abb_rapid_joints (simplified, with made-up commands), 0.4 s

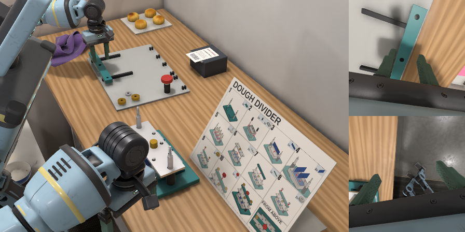R joints 141 64 -92 104 -76 105 -98, 468 -363 1056, 0 0 -100, -64 -77 0, 110. L joints 134 119 -98 123 87 -99 -55, 245 562 912, 0 0 -100, -86 -51 0, 42. Torso joints 385. Base. Camera 577 -953 1789, -2 79 -61, 100 2 -1
T_ROB_R: MoveAbsJ [140.6,63.9,-92.1,104.1,-76.0,104.9,-98.5], v10, fine, tool0;
T_ROB_R: g_MoveTo 110.0;
T_ROB_L: MoveAbsJ [133.8,118.6,-97.9,123.1,87.2,-98.7,-54.6], v10, fine, tool0;
T_ROB_L: g_MoveTo 42.4;
Set_torso [384.7];
Set_base [0.0,0.0,0.0];

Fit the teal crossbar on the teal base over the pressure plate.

T_ROB_R: MoveAbsJ [140.8,63.8,-92.1,104.0,-75.9,104.9,-98.5], v10, fine, tool0;
T_ROB_L: MoveAbsJ [131.7,121.4,-99.5,118.1,84.6,-94.6,-67.4], v150, fine, tool0;
Set_base [0.1,0.0,0.0];
